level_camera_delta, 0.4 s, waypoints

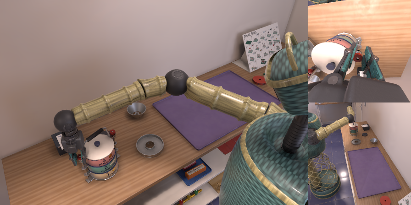R -356 878 666, 0 100 0, -98 0 -18, 26. Base. Camera 1087, -2 65 76, 100 3 0

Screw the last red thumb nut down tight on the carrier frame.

R487500502501582500474 B500500500
